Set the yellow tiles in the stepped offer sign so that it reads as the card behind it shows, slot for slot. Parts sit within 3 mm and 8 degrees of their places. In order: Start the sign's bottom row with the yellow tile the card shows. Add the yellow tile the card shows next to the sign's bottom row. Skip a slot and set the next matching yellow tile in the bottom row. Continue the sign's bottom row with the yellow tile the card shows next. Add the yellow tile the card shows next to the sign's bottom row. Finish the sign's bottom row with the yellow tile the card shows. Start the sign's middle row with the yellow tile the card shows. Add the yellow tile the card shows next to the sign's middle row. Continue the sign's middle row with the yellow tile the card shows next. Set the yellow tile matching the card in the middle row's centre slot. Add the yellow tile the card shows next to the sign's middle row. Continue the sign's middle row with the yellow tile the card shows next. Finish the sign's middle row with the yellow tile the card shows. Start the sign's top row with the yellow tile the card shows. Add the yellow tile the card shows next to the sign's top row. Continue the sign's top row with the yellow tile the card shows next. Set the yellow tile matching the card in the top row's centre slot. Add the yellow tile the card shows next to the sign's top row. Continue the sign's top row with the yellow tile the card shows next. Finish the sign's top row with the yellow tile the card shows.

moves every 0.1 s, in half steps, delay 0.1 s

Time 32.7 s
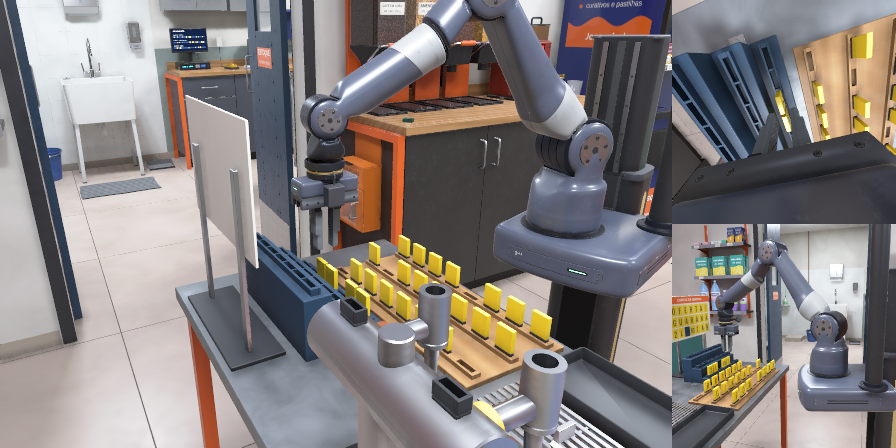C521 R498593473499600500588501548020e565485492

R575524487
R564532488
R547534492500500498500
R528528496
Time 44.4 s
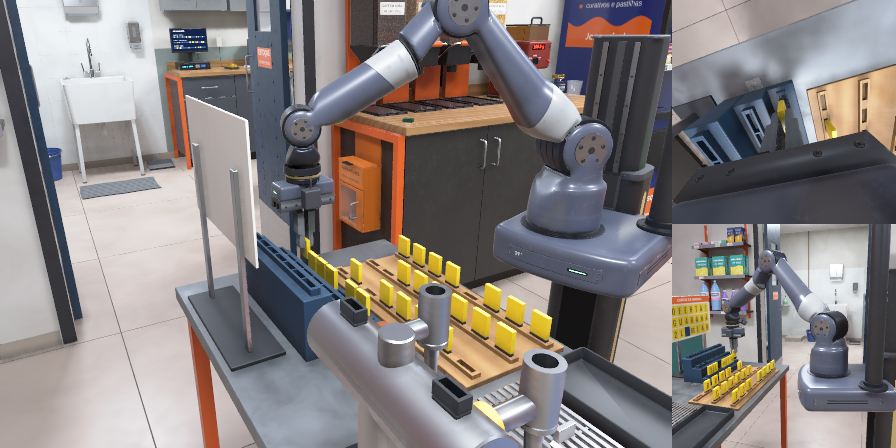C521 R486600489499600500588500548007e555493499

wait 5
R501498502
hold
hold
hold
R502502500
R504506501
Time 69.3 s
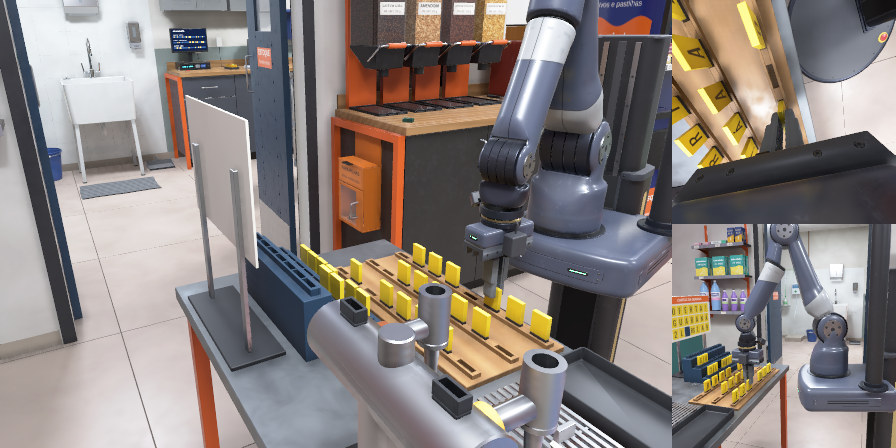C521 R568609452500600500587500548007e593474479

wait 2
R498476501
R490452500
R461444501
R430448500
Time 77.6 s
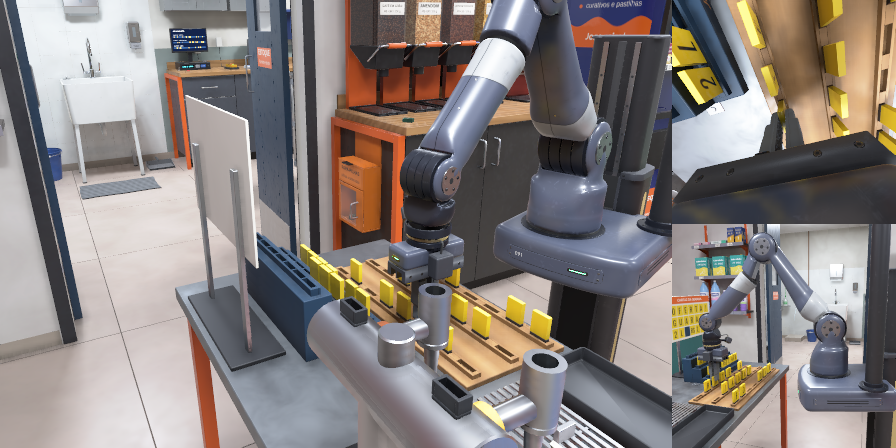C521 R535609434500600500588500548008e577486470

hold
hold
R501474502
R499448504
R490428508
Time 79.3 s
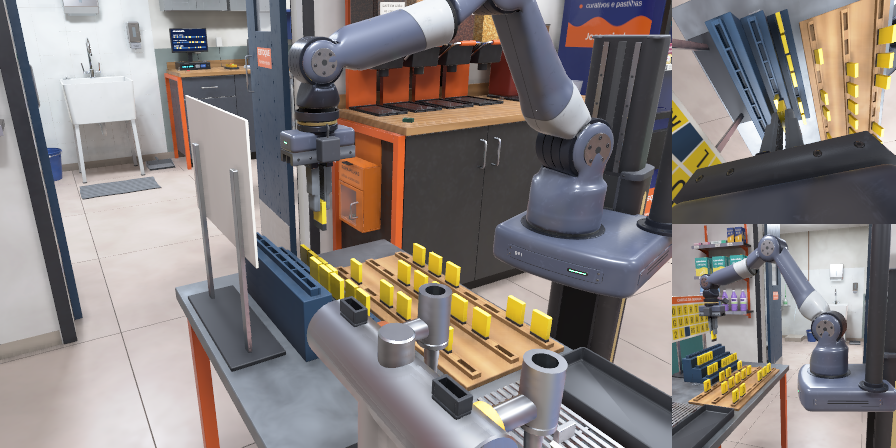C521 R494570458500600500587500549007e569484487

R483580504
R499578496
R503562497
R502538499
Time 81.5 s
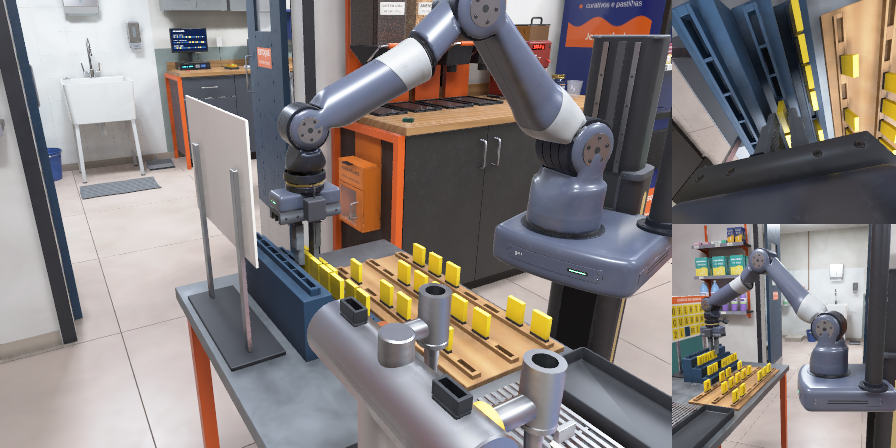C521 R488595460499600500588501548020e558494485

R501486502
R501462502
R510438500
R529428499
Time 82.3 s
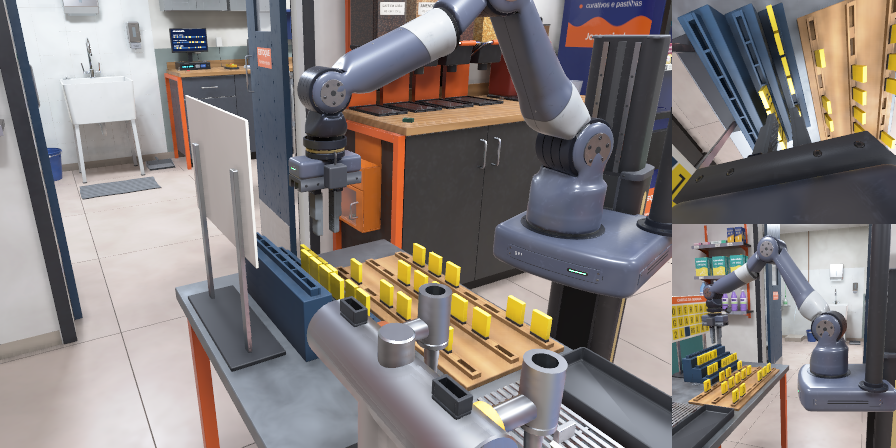C521 R497581459498600500588501548020e569483487

R606540494
R604540495
R604540494
R602540493
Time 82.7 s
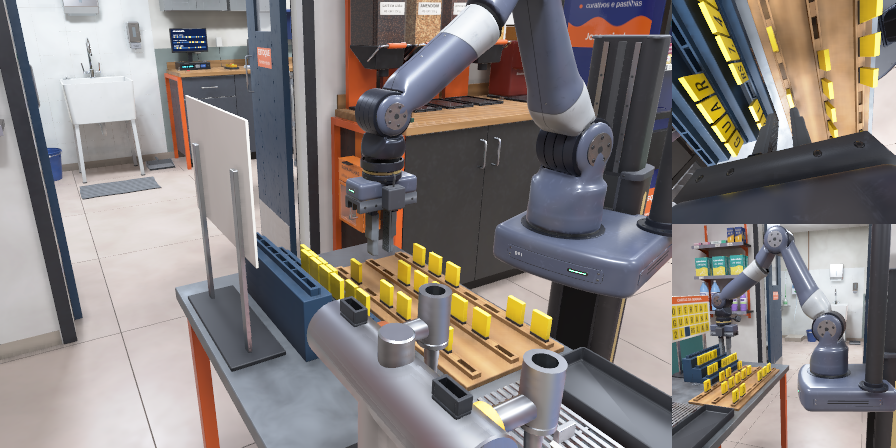C521 R523591457499600500587501549020e580477487

R590536494
R568530497
R546524498
R525516498
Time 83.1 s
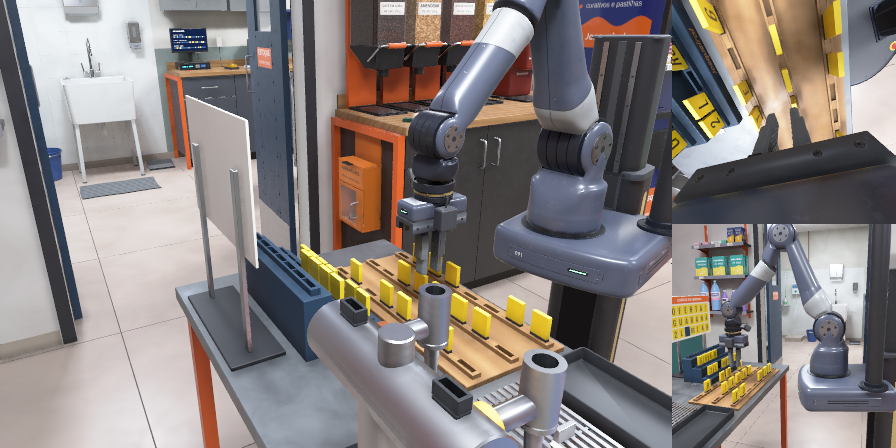C521 R542599455499600500587501549020e586475485

R512510501
hold
hold
R500498500
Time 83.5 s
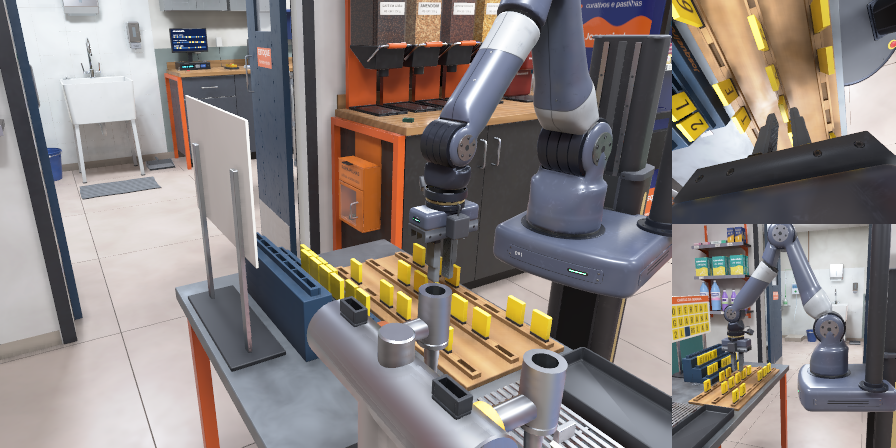C521 R545602455499600500587501549020e586475484

hold
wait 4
R498500500
hold
hold
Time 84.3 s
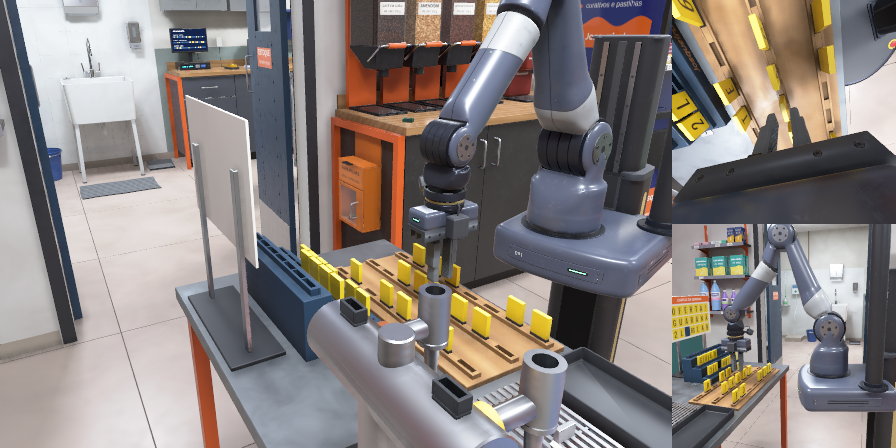C521 R545602455499600500587500549020e586475484

hold
R502518500
R504534501
R502534500
R500522502
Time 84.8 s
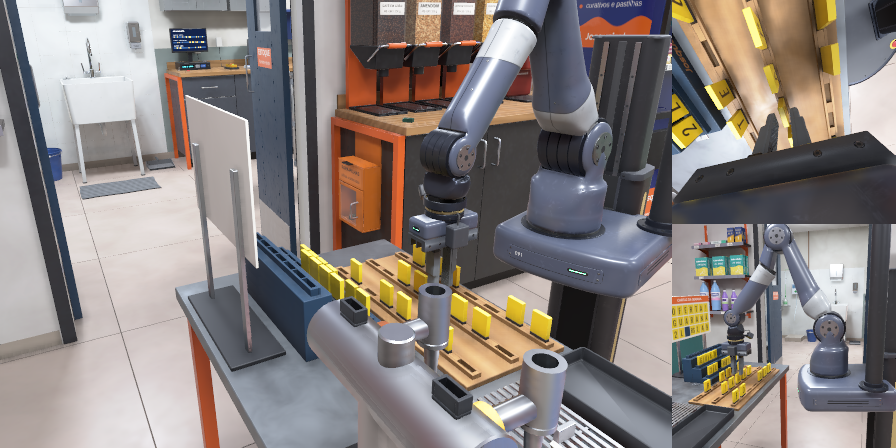C521 R546606455500600500587500549020e584477482

R500510502
hold
hold
R502498500500500500480
hold
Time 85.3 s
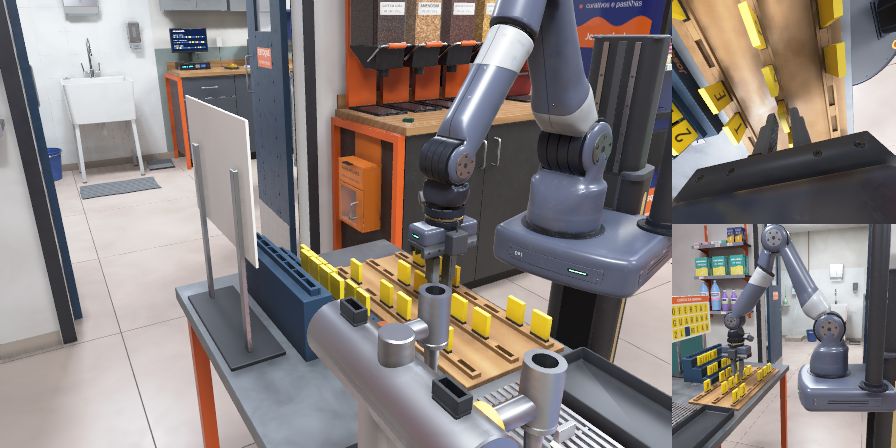C521 R545609455500600500587500549020e582478480

hold
R500500502
hold
hold
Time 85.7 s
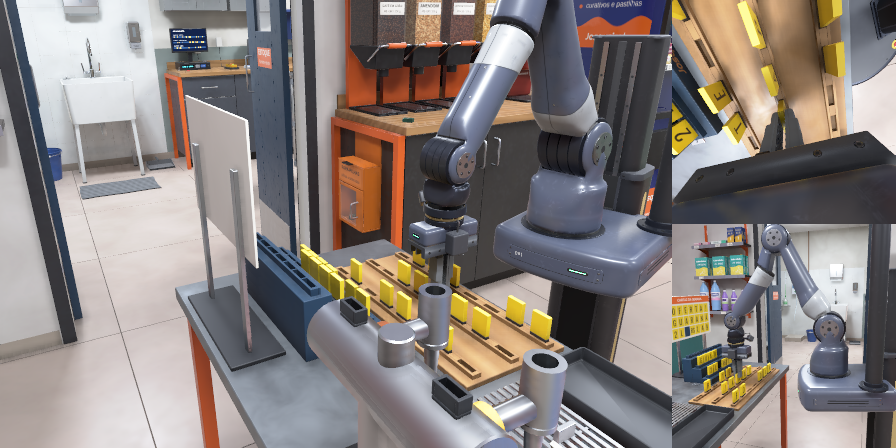C521 R546609455500600500587500549007e582478480

R498476501
R491452502
R465440508
R435440516
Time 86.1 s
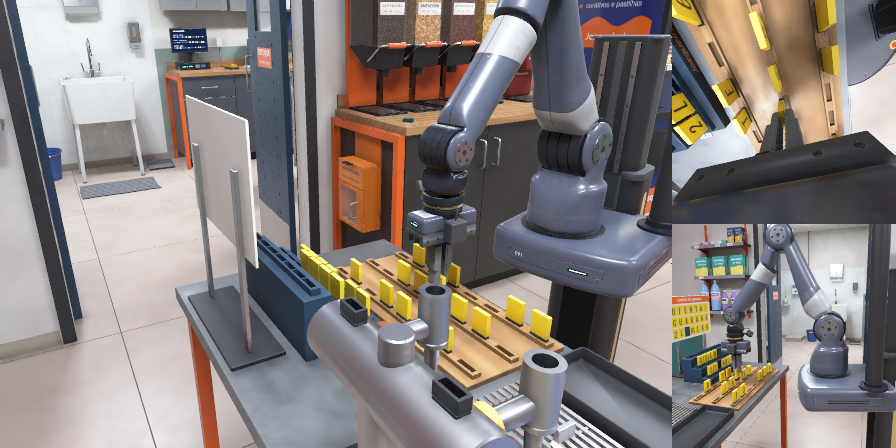C521 R544602455499600500587501549007e585476483

R417444520
R409446522
R409448522
R409448520
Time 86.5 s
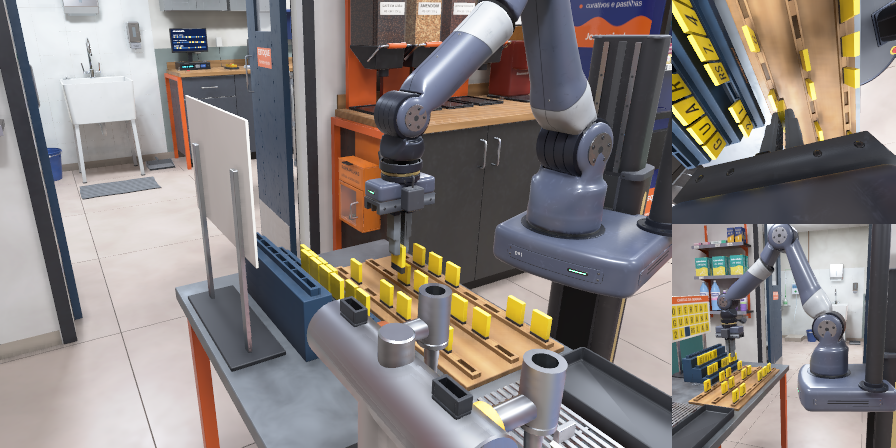C521 R525589459500600500587500549007e583475488

R411450520
R409448522
R407446521
R409450522
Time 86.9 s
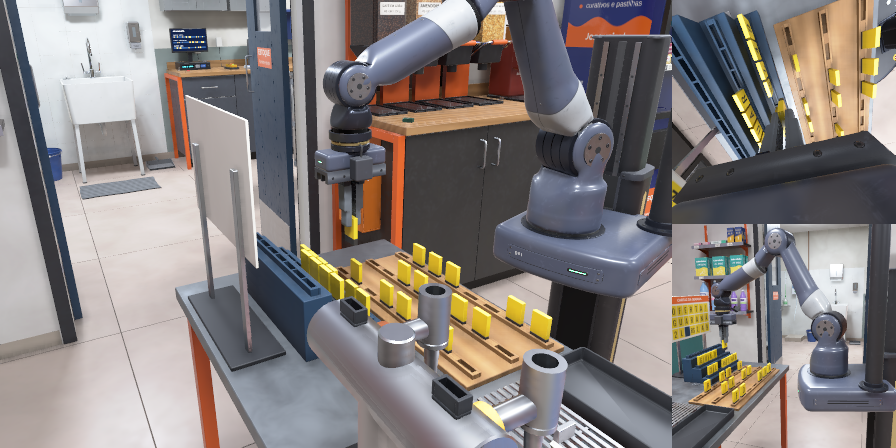C521 R505578464500600500587500548007e576478490

R407462521500500502500
R410484518
R442534509
R473576502
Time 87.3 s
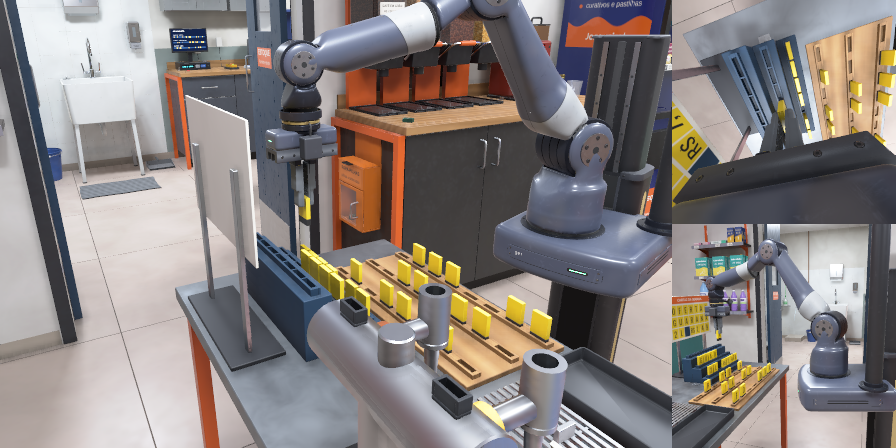C521 R486572468500600500588500548007e564486491

R495582495
R501562494
R502538499
R502520500
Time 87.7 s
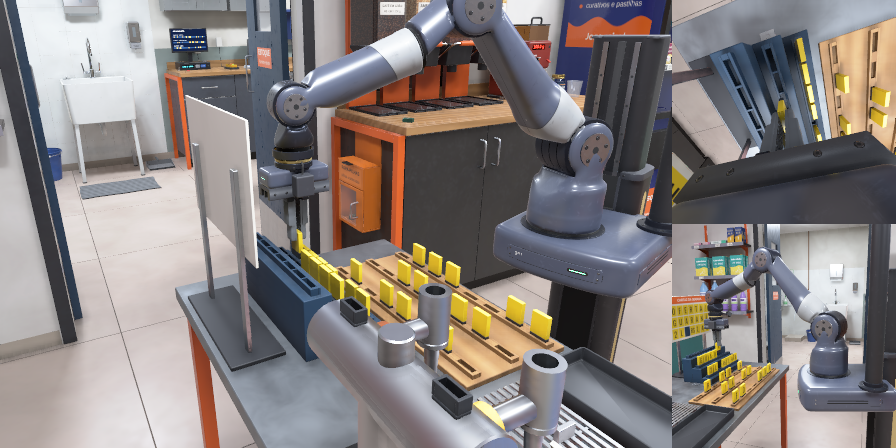C521 R484587468499600500587500548007e558493489

R502508500
hold
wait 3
R504498501
hold
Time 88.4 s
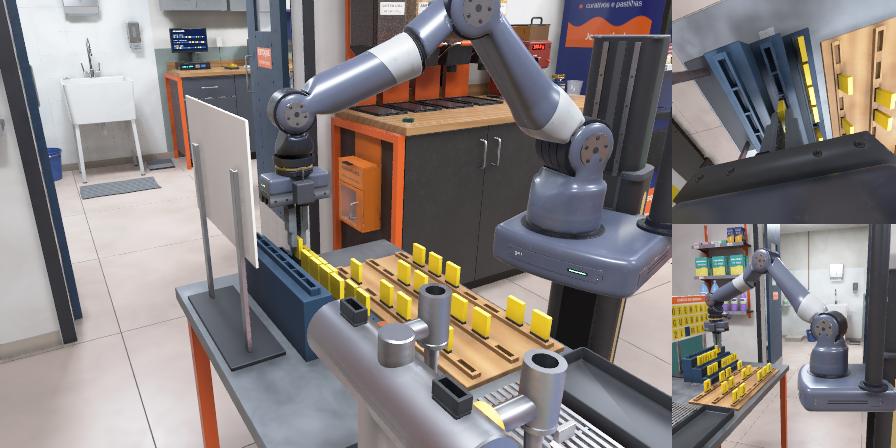C521 R484590467499600500587500548007e557494489

hold
hold
R501502502
R501506502
R501510502
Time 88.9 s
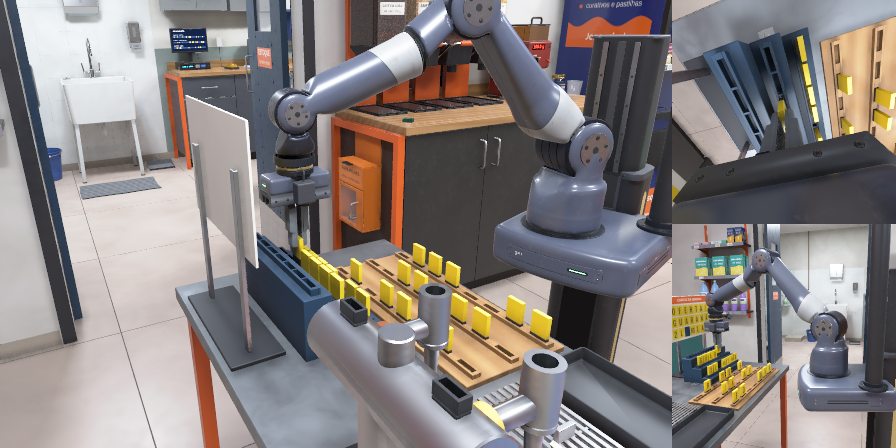C521 R484590467499600500587501548007e557493489

R501512502
R501516502
R502516500
R502508500
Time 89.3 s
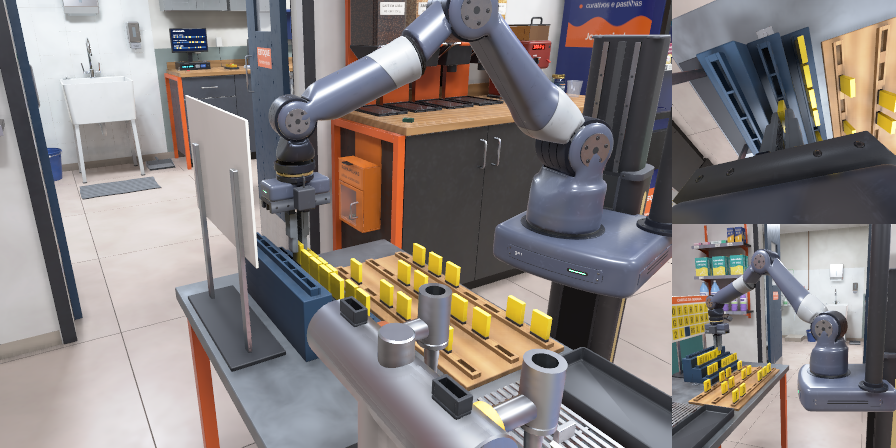C521 R484593468499600500587500548007e556495489

R502502500
hold
hold
R502500500500500500513
hold
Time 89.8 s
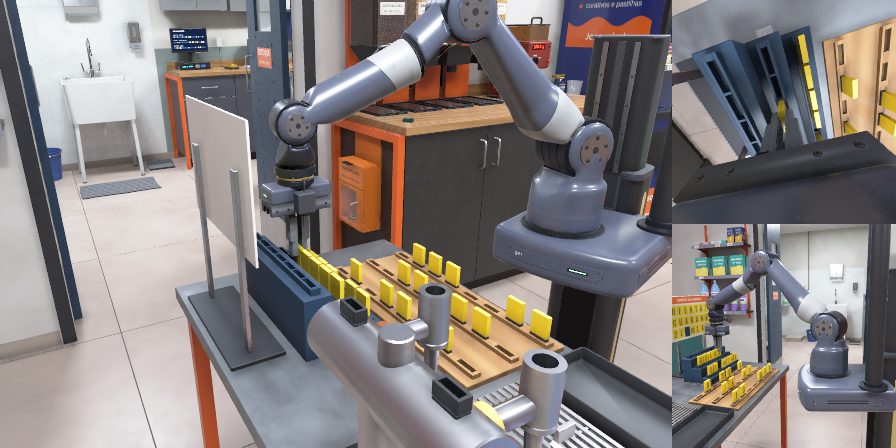C521 R484594468499600500587501548007e555495489

hold
hold
R500486502
R500462502
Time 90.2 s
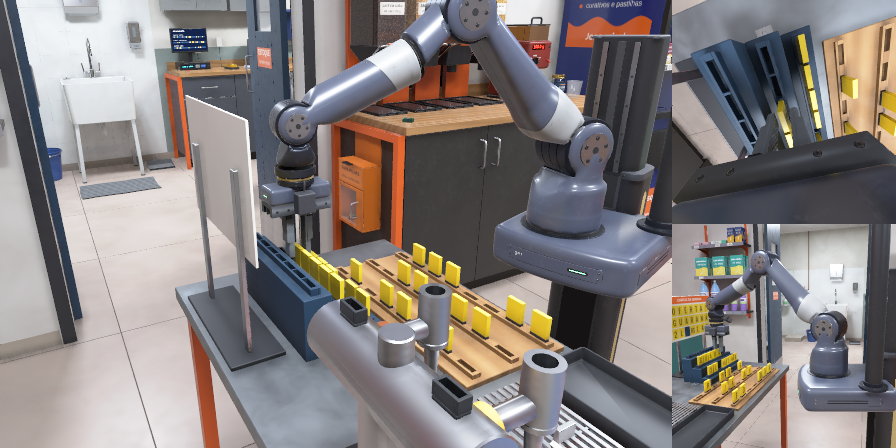C521 R484595468499600500587500548020e555495489

R509440504
R522424511
R544442523
R571484537
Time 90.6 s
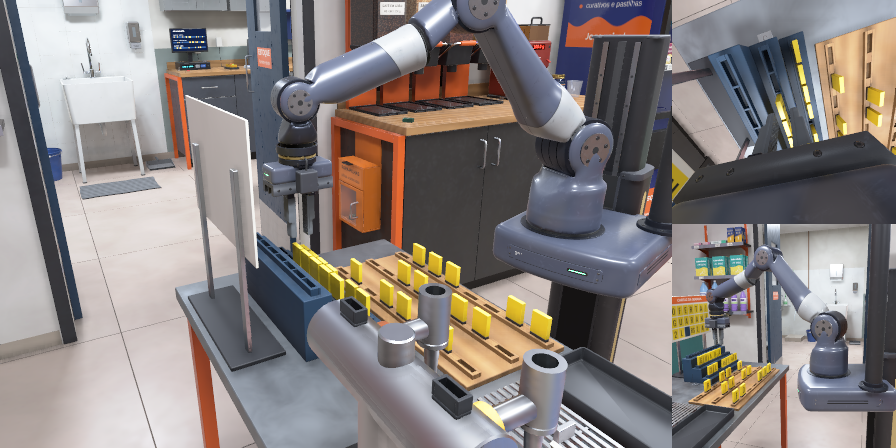C521 R486583469499600500588501548020e560490490

R588518545
R593528549
R591532548
R591536548
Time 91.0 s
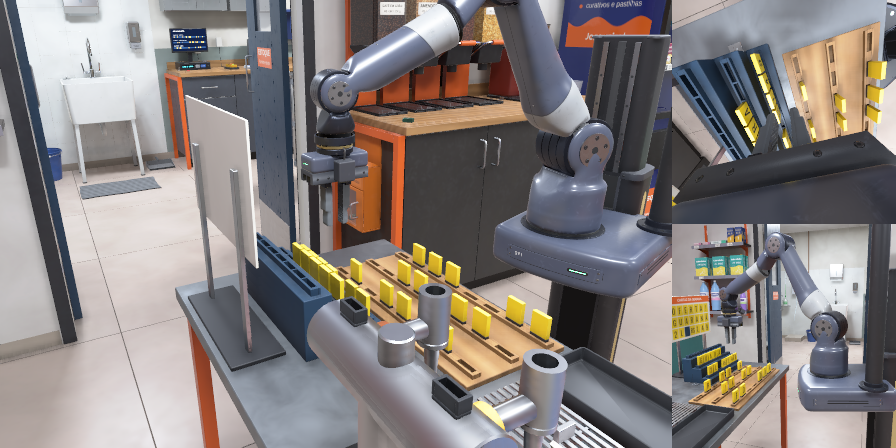C521 R501583476499600500587501549020e572479496

R591534548
R591534548
R590534548
R588532545
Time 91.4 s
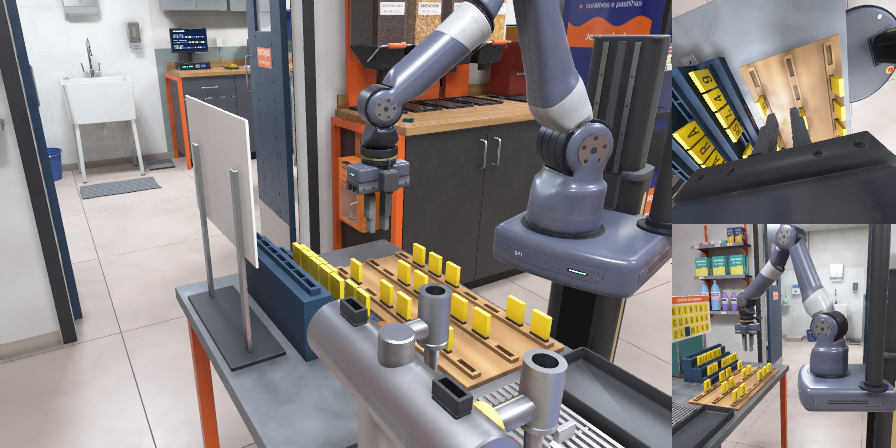C521 R523592488499600500587501549020e582474500

R577530539
R561526531
R542520522
R523514514
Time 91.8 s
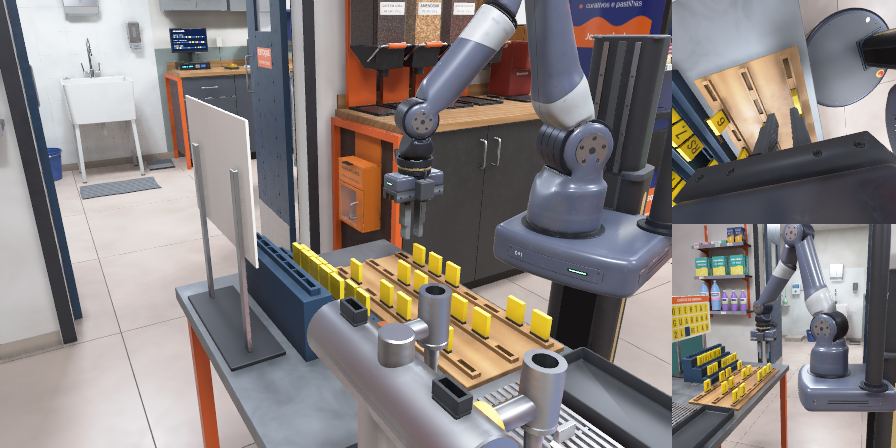C521 R540599496499600500587501549020e588471503

R511510507
hold
hold
hold
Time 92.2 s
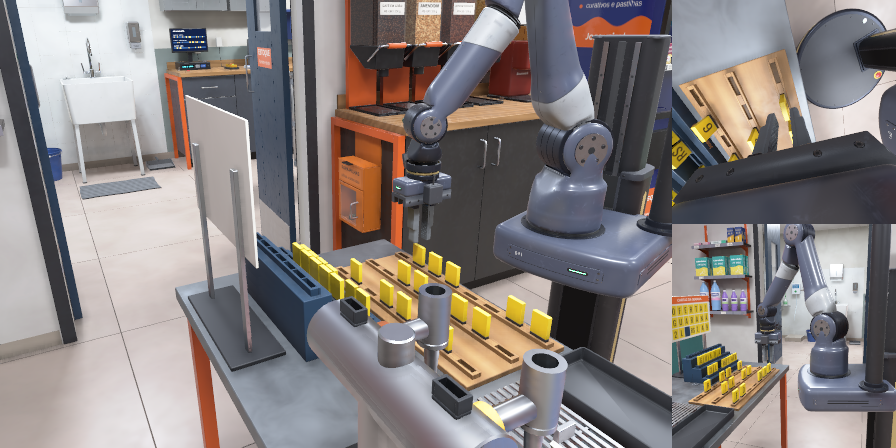C521 R543601498499600500587501549020e587471504

hold
hold
R498500500
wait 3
R501504502
R503510503
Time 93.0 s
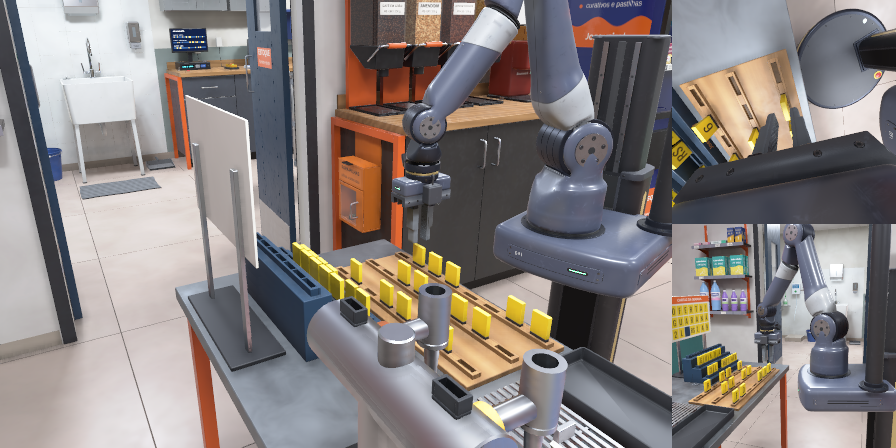C521 R543601498499600500587500549020e587471504

R503520503
R502528500
R502526500
R502520500
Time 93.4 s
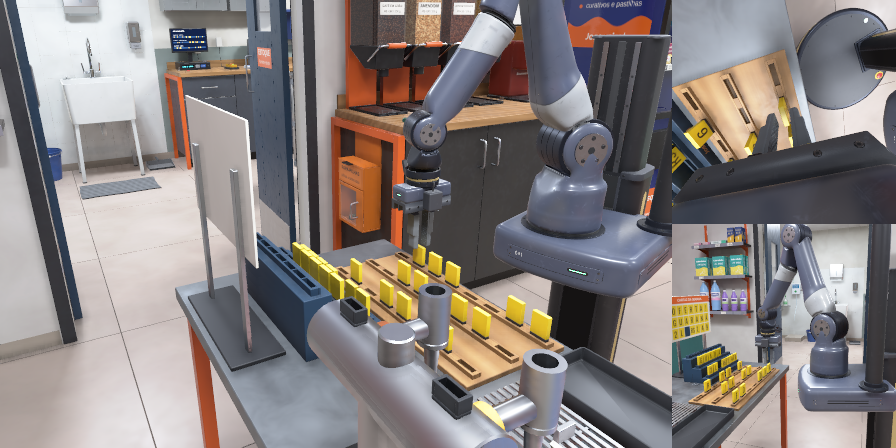C521 R543606498499600500587500549020e583473503

R500510500
hold
R500500500
hold
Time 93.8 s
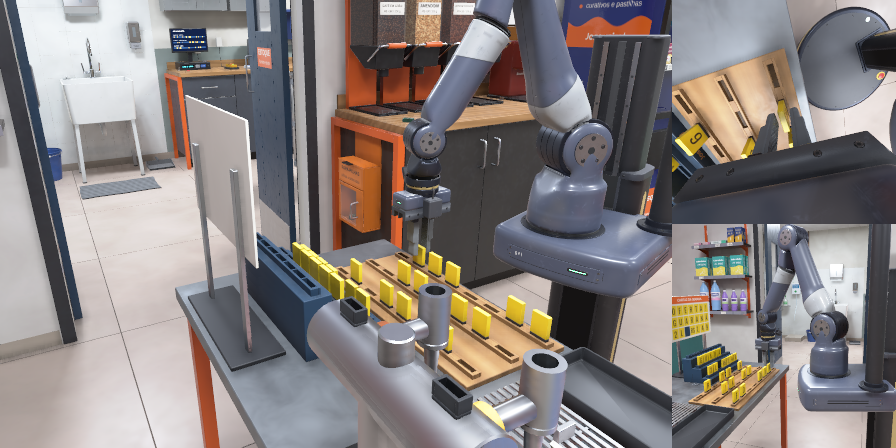C521 R543609498499600500587501549020e580474503

R501500502500500500480
hold
R500498500
hold
hold
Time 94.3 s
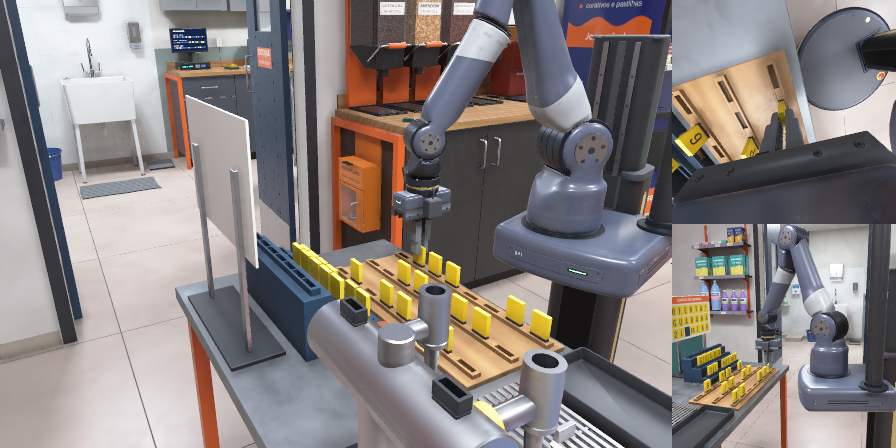C521 R543609498499600500587500549007e580474503

hold
R500478500
R494456499
R468450488
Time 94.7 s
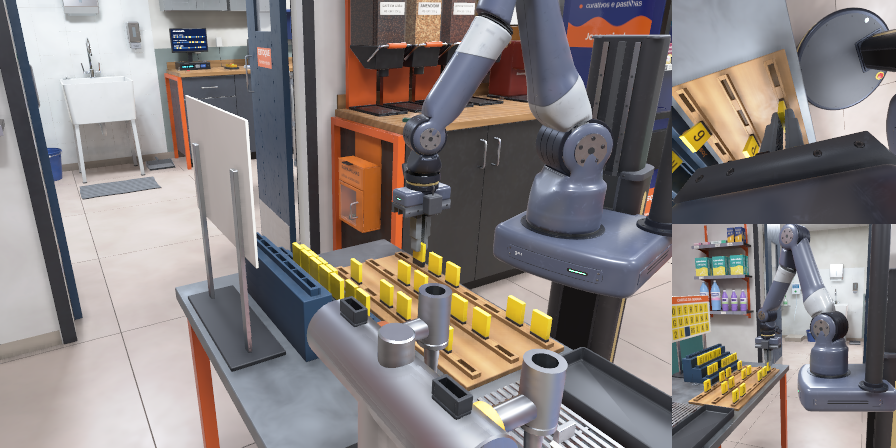C521 R543605498499600500587501549007e582473503

R439454480
R422458474
R414462472
R414466472
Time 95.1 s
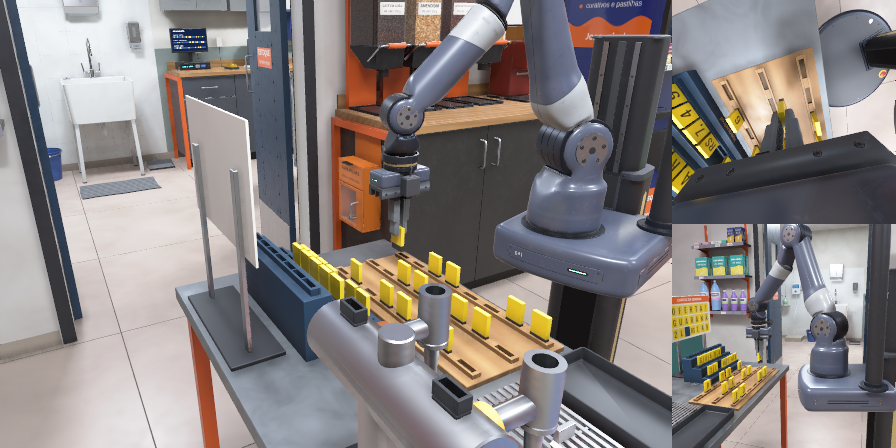C521 R532596494499600500587500549007e585472503

R412464471
R412464471
R415464470
R413464469
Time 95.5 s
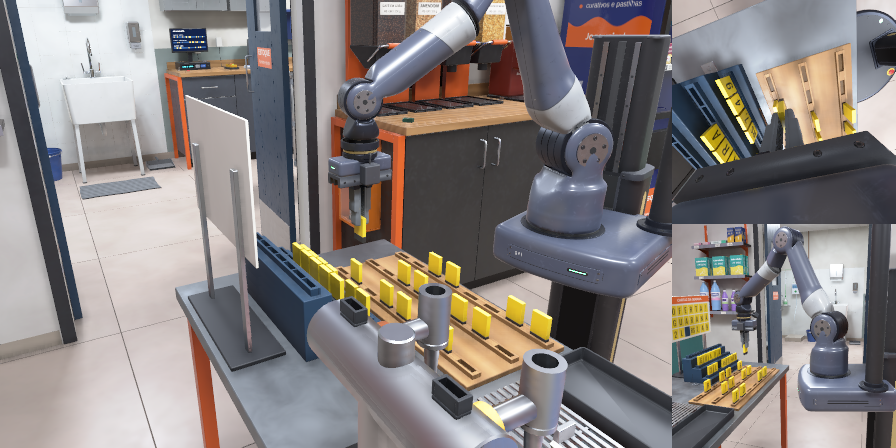C521 R513588488500600501587500549007e577476500

R414466472
R414466472
R415470470
R426498473
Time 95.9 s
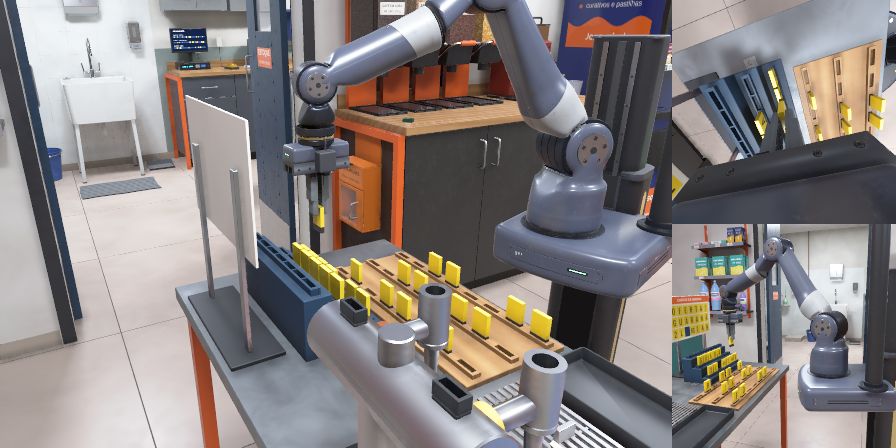C521 R493580482500600501587500548007e567483497

R438528475
R463546481
R488546489
R499534496
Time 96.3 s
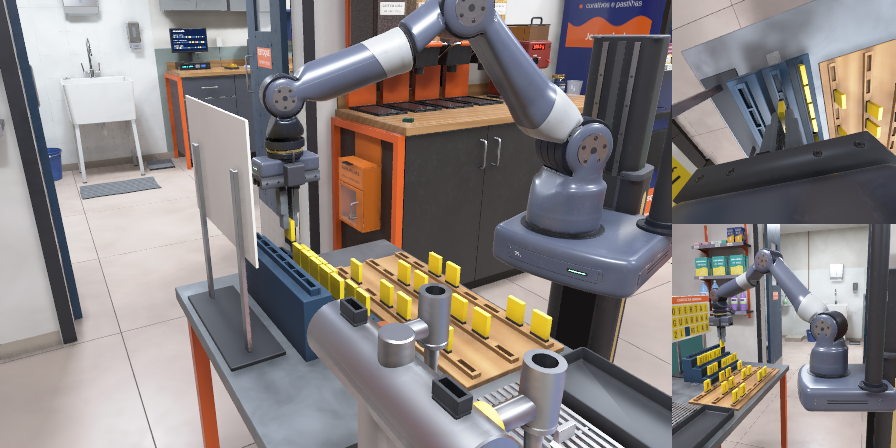C521 R479586476500600501588500548007e556493493

R502520500
R502506500
hold
hold
